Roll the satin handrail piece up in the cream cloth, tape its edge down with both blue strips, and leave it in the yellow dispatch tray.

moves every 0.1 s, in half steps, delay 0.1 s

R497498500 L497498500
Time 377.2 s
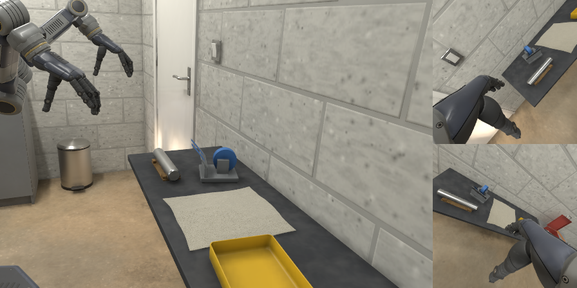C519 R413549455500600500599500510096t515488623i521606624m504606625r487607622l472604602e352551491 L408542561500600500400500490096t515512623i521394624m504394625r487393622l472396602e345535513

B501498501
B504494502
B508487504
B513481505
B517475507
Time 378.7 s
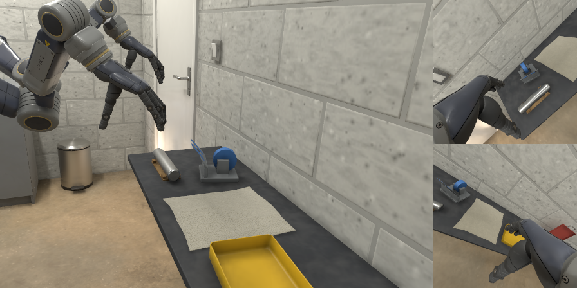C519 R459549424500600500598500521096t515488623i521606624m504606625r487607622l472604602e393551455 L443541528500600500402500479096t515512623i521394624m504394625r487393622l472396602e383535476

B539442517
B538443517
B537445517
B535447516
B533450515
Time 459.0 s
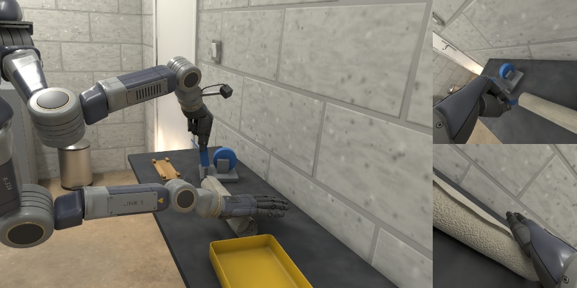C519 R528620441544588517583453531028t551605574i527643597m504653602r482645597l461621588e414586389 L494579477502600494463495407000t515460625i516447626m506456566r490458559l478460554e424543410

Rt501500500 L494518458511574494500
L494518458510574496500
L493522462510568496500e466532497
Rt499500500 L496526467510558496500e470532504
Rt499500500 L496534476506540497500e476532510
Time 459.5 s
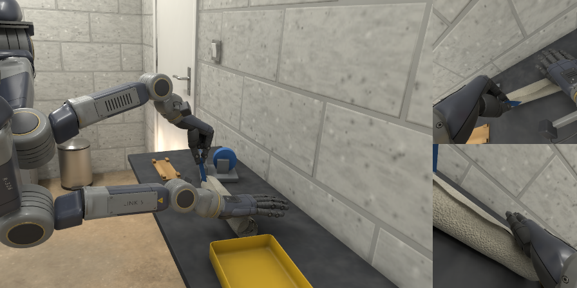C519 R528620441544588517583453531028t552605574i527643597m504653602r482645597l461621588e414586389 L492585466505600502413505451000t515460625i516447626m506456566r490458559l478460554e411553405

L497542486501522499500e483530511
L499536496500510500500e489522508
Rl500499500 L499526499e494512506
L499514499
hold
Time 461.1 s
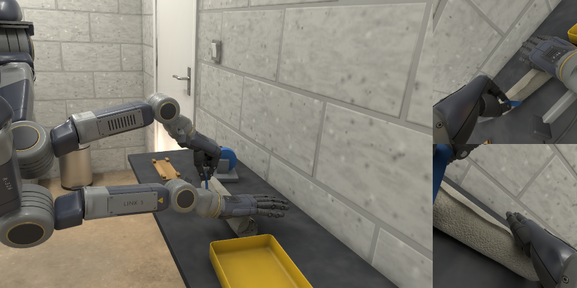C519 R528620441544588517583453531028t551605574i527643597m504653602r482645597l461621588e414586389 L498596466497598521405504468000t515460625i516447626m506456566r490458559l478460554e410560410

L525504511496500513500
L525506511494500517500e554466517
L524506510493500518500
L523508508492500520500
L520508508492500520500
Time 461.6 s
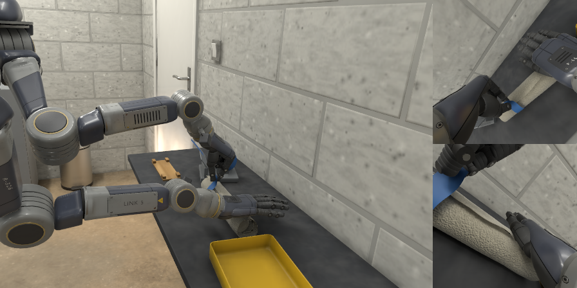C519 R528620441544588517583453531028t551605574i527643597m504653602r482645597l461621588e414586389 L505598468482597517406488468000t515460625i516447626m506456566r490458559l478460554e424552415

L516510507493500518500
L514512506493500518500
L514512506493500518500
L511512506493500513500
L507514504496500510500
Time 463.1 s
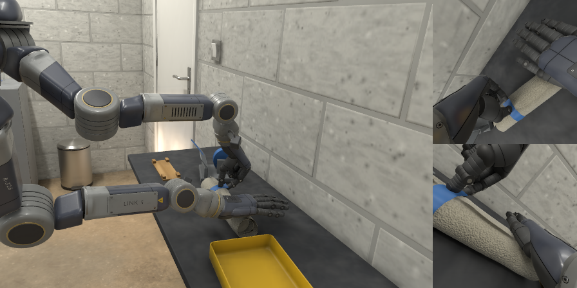C519 R528620441544588517583453531028t551605574i527643597m504653602r482645597l460621588e414586389 L511604471461592509411465470004t514467624i516441625m506457574r490461564l478460558e437546429

Rl500499500 L506502503t501511499i499492501
L504502501i500497501
L501498501499500499500t501511499i500494500
Rl499504495 L497490500499500496500i500496500
L490486496499498487500t501505500i500496500
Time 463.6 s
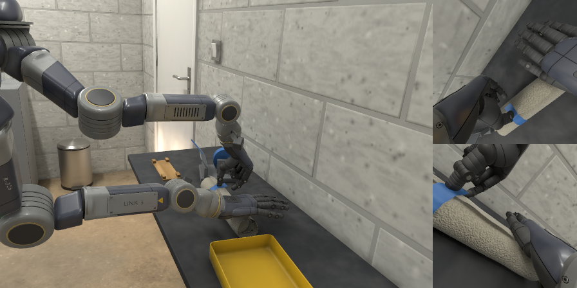C519 R528620441544588517583453531028t551605574i527643597m504653602r482645597l461618591e414586389 L513604471462592509411466470024t515482623i515430625m506457574r491460566l479461559e437545430

L483488494497498477500t500498501e469512455
L477492494497496469500t500495502
L473494496497494466500
L473496496497494463500
L476496496497496463500
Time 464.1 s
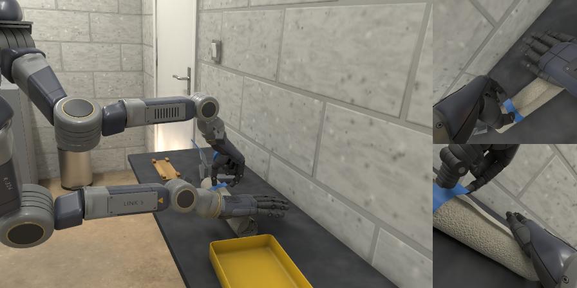C519 R528620441544588517583453531028t551605574i527643597m504653602r482645597l461620589e414586389 L509602470483598506406486468024t516481624i515427625m506457574r491460566l479461559e428550419

L479500496497496469500t499500500
L483506497497496477500
L490512499499498487500
L496518501e493506499
L499520501
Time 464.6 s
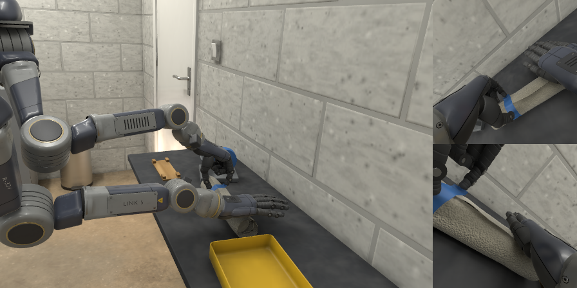C519 R528620441544588517583453531028t551605574i527643597m504653602r482645597l461620588e414586389 L505604469509600503407509465023t515480625i515427625m506457574r491460566l479461559e415559413

L500514500
R501498496 L497508500
R500488492500498500500 L499504499t500499500
R497484477500492500500
R490484459499482499500t500500501
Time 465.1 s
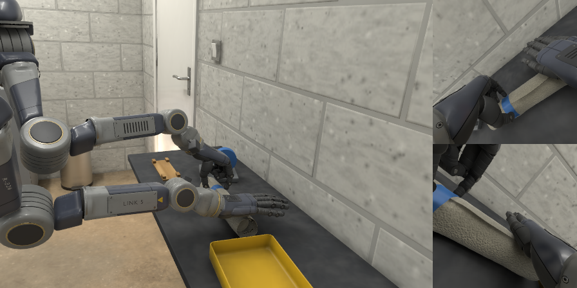C519 R528619440543588517582453532028t551605574i527643597m504653602r482645597l460621588e415587386 L505606469508600503407509465025t514482625i515427625m506457574r491460566l479461559e415559413

R482490445500474500500t503499501 Lt501496499
R477498441501470501500t504499500 Lt501495499
R480508455501474499500
R487516473501484499500 Lt501497500
R494518489500492500500 Lt501494499i500505499m500500499r500500499l500500499
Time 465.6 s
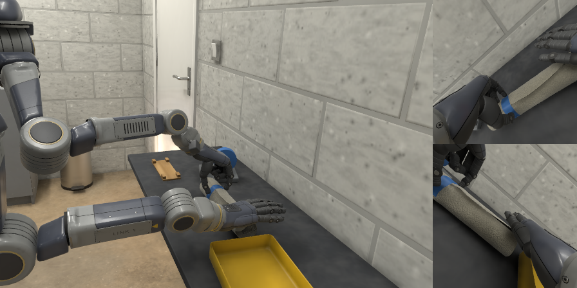C519 R524618427539588526574453549029t555604575i527643597m504653602r482645597l460621588e414591370 L505606469508600503407509465025t514482624i515427625m506457574r491460566l479461559e415559413

R497516497 Lt501493499i500506499m500500497r500500497l500500497
R497510500
Lm500500497r499500497
Lt500495500m500500497r499500497l500500498
Lt500496500i500501500m500500497l500499498
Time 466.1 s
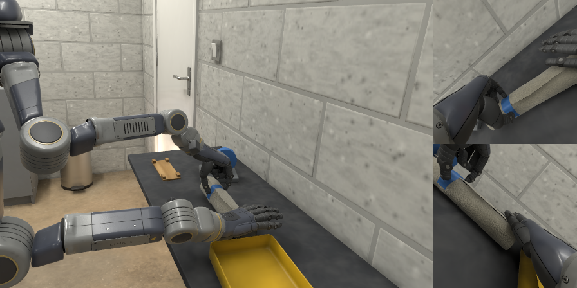C519 R523621426538588528572453551029t556604574i527643597m504653602r482645597l460621588e414591369 L505606469508600503407509465022t515481624i515430625m506456571r490460563l479461557e415559413

Rt500499501 Lt500497500r500499499
L499494501m500500501r500499501l500500501
L499484501i500500501
L499466501500498500500t500497500m500500502r500500502l501501502
R499504501 L497450503499496501500i500501500m500500502
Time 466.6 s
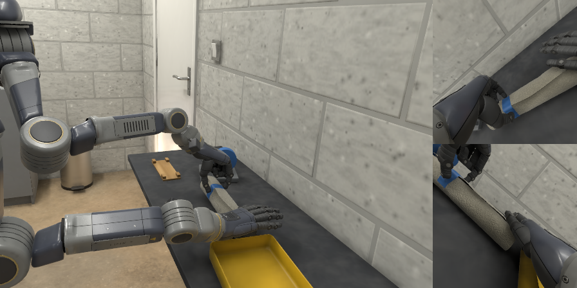C519 R523621426538588528572453551029t555604574i527643597m504653602r482645597l460621588e414591369 L505604469508600503407509465022t515480624i515429626m506457570r490459562l478460556e416558412

L493448513494482503500i500500499r500500502l501500501
Rt500499502 L489454525490466504500m500500502r500500502l500500502
L483458537484450507500i500498500m500500502r500500502
L479464547480436511500m500500502r500500502l500500502e541442501
L477468551479428513500m500500502e547444513
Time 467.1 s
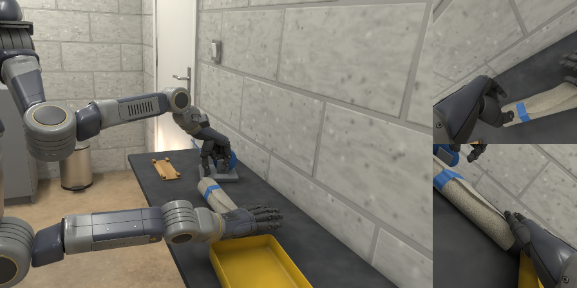C519 R523621426538588528572453551030t556603574i527643597m504653602r482645597l460621588e414591369 L503592473505600497418502442020t515478624i515429625m507457572r490459565l479461559e421550411

L476468552479426513500t500499500i500501500r500501501e547452524
Rt499500501 L476468552480426511500t500495499i500504499m499500500r500501500l500500499e548456534
L475468551480428511500t500498500i500501500m500499500l500501500e549454541
L475470551477428511500t500497500i500502500
Rt499500500 L475470551479426510500t500501500i500499500m500500501
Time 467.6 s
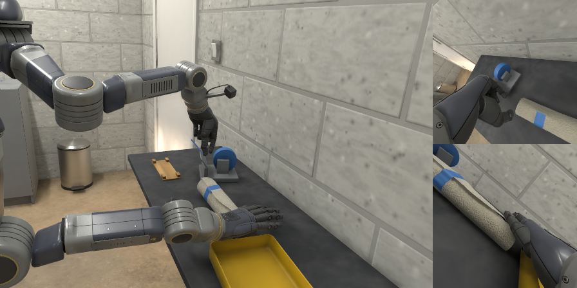C519 R523621426538588528572453551030t556603575i527643597m504653602r482645597l460621588e414591369 L497583487502598478475479405017t515475624i515430625m506457574r490460566l478461559e434536417

L473476549483426508500t500501500i500501500
Rt499500500 L472484548487426507500
L472490548493424504500e525480551
Rt500500501 L472496548497424500500e521484547
Rl500499500 L470500547500424500500e517494545
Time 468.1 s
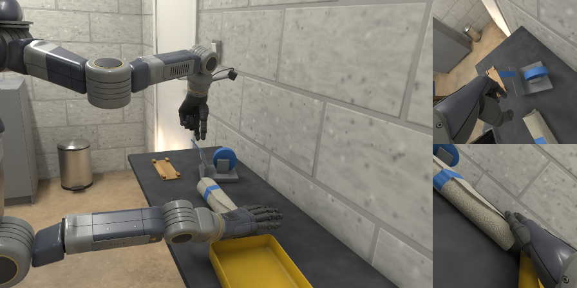C519 R523621426538588528572453551029t555604574i527643597m504653602r482645597l460621588e414591369 L490578500515594470544466417017t515476624i515430625m506457575r490460566l478461560e444528432

L472500545500424500500e516494547
L472498545501424499500e516490550
Rt500500501l499504495 L472500545500422500500e513488552
L475500542500426500500e513486555
Rt499500501 L476500541500430500500
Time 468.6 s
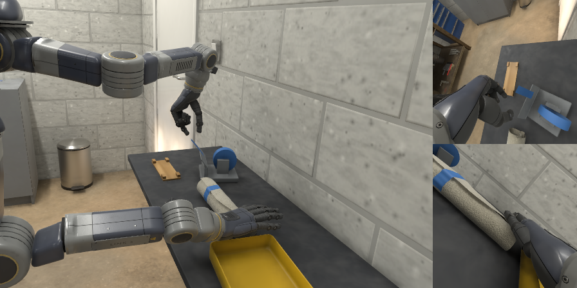C519 R523621426538588528572453552029t557604574i527643597m504653602r482645597l461618591e414591369 L483578514532594488588466468017t515476624i515430625m506457575r490460566l478461560e448525445

Rt498500501 L482498533500444500500
L487500521500464500500
Rt500500501 L493500510500482500500
Rt500500501
hold
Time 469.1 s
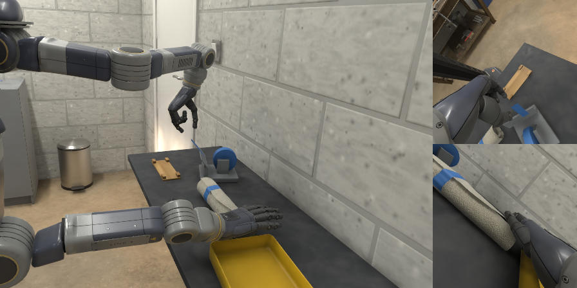C519 R523621426538588528572453552029t556604574i527643597m504653602r482645597l460620588e414591369 L479578522533594503594466509017t515476624i515430625m506457575r490460566l478461560e449524455

Rt501499501
Rt499500501 Lt500498500i499501500
L501506499t500497500i500502500m500500499l501499500
L503516500t500499500i500501500
Rt501499501 L507526501
Rt500499501 L511536500t500496499i500505499m500500499r500499499l500500499
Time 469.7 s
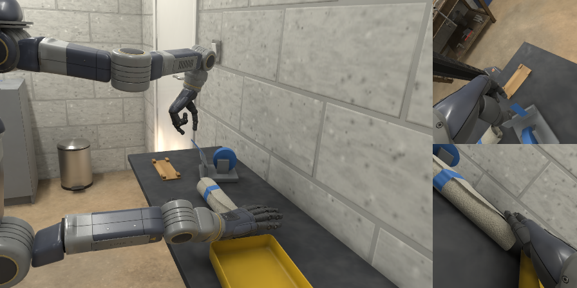C519 R523621426538588528572453552029t556604574i527643597m504653602r482645597l460621588e414591369 L480580522534594503594466509015t515474624i515431625m506457574r490460566l479461560e449524455

L514538500t500497500i500504500m500500501r500499500l500501500
Rt498500501 L511532500t500497500i500503500m500499500l500500499
L506522500t500501501i500499501m500500501r500500501l500500501
L503514500t500499500i500501500
L500508500t500495499i500506499m500500498r500500498l500500499
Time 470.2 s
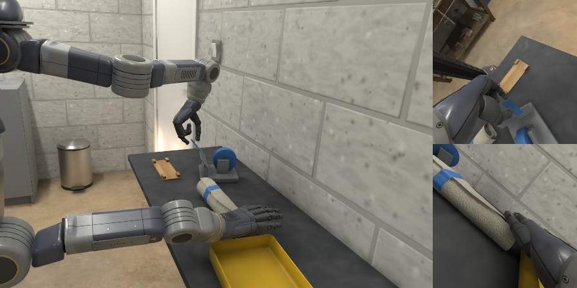C519 R523621426538588528572453552029t555604575i527643597m504653602r482645597l460621588e414591369 L483589522533594503594466509011t515472624i515434626m506457574r490460566l479461560e449529458

L500502500t500498500i500502500m500499500r500501500l501500500e500494503
Lt500501500m500500501
Lt500500501i500500501r500500501l500500501
Lt500497500i500505500
Rt500501500 Lt500496500
